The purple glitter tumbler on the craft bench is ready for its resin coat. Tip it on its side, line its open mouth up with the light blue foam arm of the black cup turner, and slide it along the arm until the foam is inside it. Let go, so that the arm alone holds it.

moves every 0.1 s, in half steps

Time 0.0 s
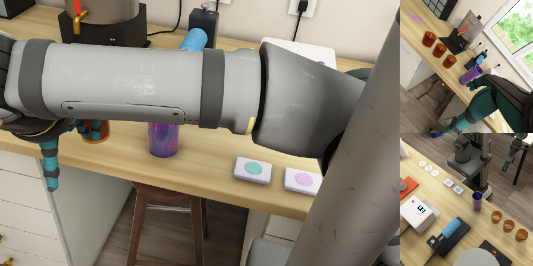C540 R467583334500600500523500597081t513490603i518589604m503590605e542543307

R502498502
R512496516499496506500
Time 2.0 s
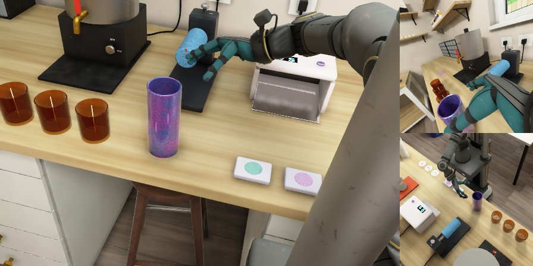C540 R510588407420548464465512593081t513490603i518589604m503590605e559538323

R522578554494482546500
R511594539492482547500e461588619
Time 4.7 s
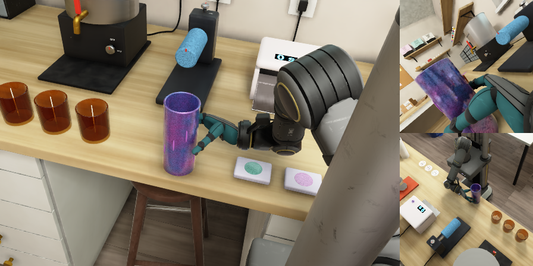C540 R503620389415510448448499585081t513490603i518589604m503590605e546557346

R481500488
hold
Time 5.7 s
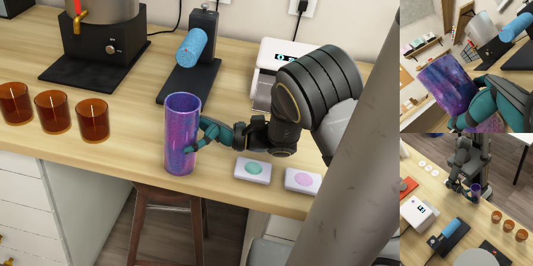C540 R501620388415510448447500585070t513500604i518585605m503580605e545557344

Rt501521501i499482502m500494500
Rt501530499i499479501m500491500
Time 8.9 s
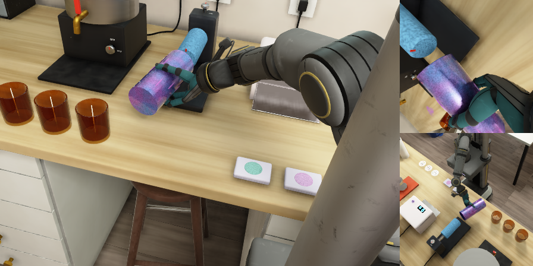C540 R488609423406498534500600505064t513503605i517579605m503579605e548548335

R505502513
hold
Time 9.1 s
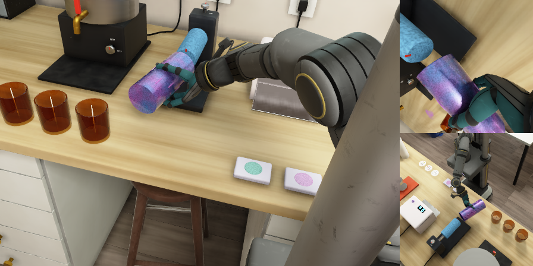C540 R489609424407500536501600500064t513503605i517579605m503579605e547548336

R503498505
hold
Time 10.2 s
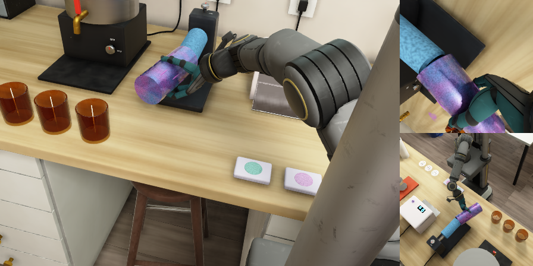C540 R491609433407500536500600499064t513503605i517579605m503579605e546553341

R522496524
R532498526
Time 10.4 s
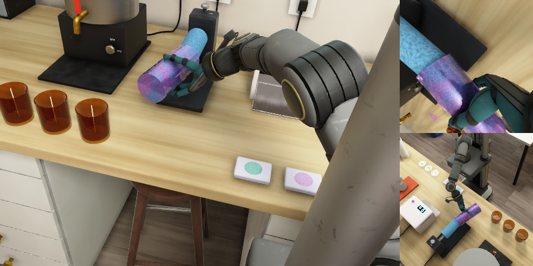C540 R492609435407500536500600499064t513503605i517579605m503579605e546554343

R538496533500502500500
R539498545500504500500
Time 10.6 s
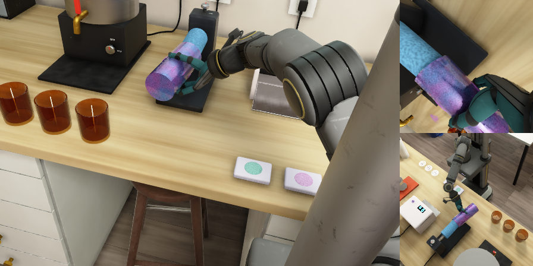C540 R495609438407500536500600499064t512503605i517579605m503579605e547555345

R537498564500510500500
R534498579500518500500
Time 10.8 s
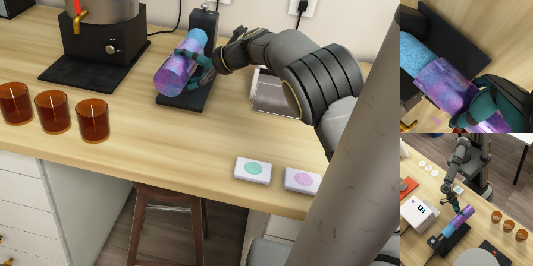C540 R498609444408500539500600499064t512503605i517579605m503579605e548558348

R530498590500522500500
R527498594500524500500
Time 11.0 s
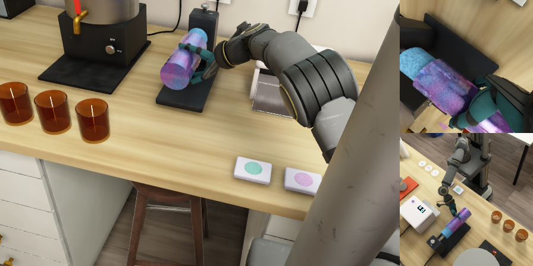C540 R501609452410501544500600499063t511503605i517579605m503579605e548562352

R526500590500524500500
R523498583502524502500
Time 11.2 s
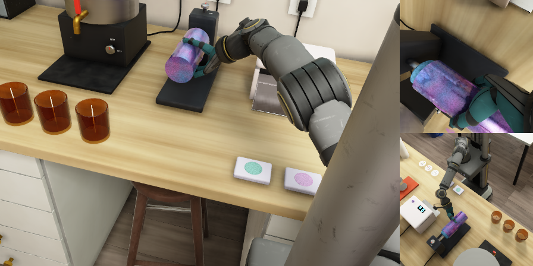C540 R503609460414501550500600499063t511503605i518580605m503579605e550567356

R520498569502520502500
R516498554502516502500t505529497m500489500
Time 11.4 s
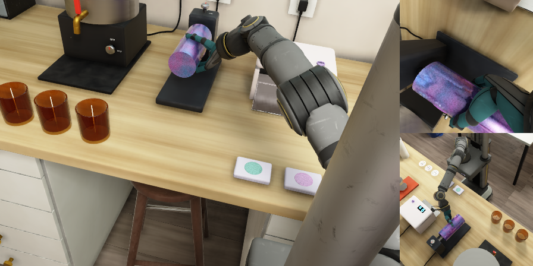C540 R504609466416500555500600499063t511504605i518580605m503579605e551573360

R511498532500510500500
hold
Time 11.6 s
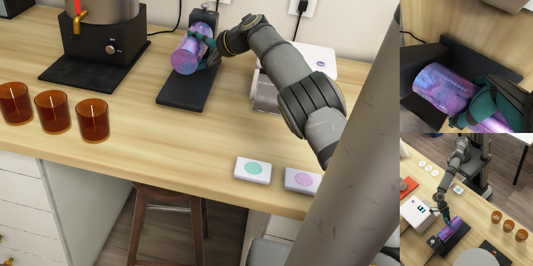C540 R505609469418500557500600499063t512503605i518580605m503578606e553576362

hold
hold
hold
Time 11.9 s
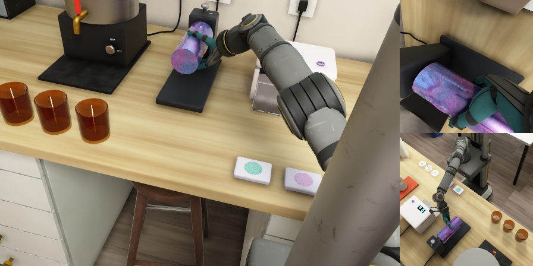C540 R505609469418500557500600499063t512503605i518580605m502578606e553577363

Rt502515500i500490501m500495500
Rt500499500i500499500m500500501
Ri500501500m500501500
Rt500499500i500501500m500501500
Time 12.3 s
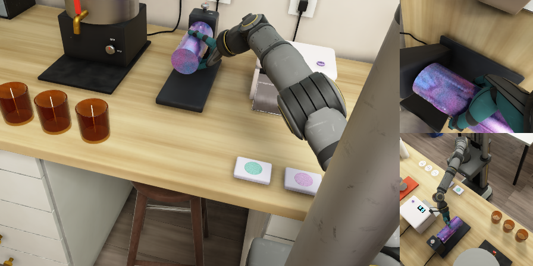C540 R505609469418500558500600499067t511501605i518582605m502580606e553577363

R502498500t500499500i500501500m500502499
Rt500498500i500502500m500503499
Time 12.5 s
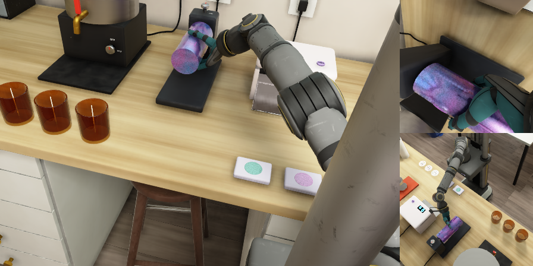C540 R505609469418500558500600499069t511501605i518583605m502581605e553577363

Rt501491499i500506499m501509499
Rt501490499i500506499m501509500
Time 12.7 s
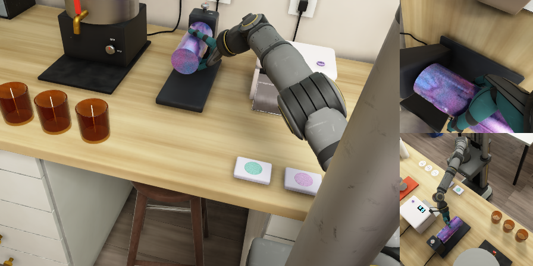C540 R505609469418500558500600499078t512496604i518587604m503586605e553577363

Rt501492499i500505499m501506500
Ri500502500
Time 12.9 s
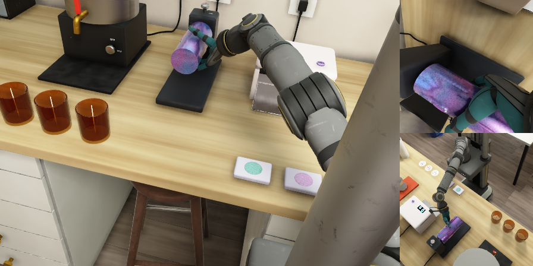C540 R505609469418500558500600499081t512491604i518590604m503590605e553577363

hold
Rt500499500i500499501
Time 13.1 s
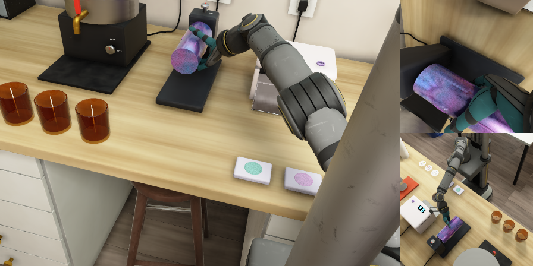C540 R505609469418500558500600499081t512490603i518590604m503590605e553577363

hold
hold
R511498493
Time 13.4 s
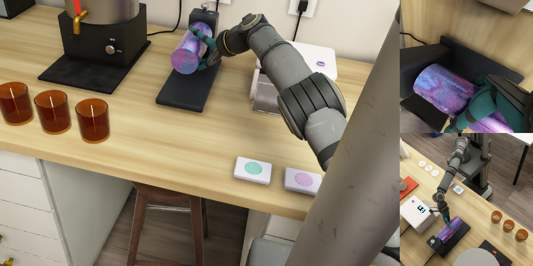C540 R505609469418500558500600499081t512489603i518589604m503590605e553577363

R527496482e490468482
R544494466
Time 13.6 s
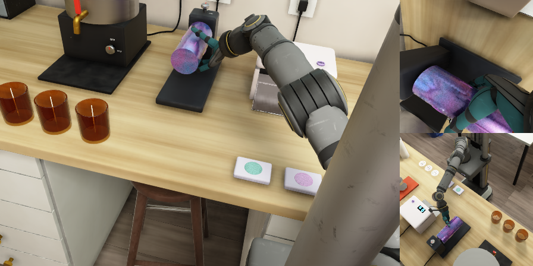C540 R507609468418500558500600499081t512490603i518589604m503590605e552575362

R557490453
R565484441
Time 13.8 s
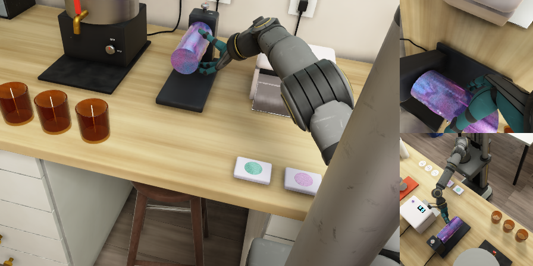C540 R512608464419500558500600500081t512490603i518589604m503590605e551569358

R564478430
R558474430
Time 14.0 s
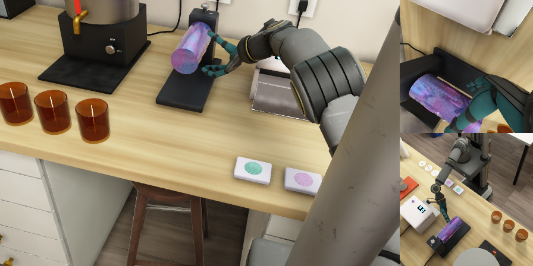C540 R518607457419500558500600500081t512490603i518589604m503590605e552561354

R545470435
R532476450
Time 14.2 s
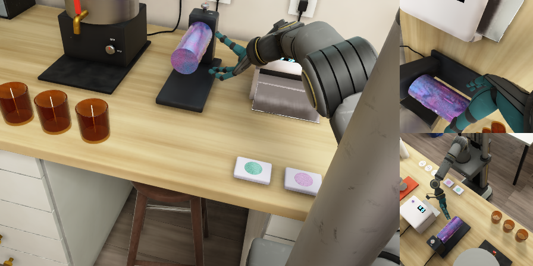C540 R522604452419500558500600500081t512490603i518589604m503590605e554555349

R516484472
hold
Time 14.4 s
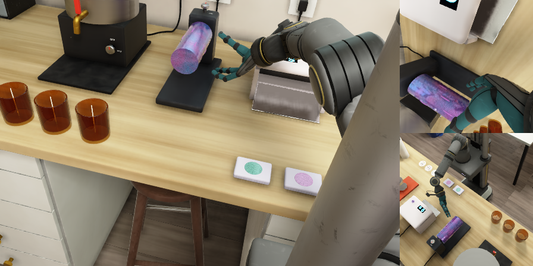C540 R523603450418500558500600500081t512490603i518589604m503590605e554552346

hold
hold
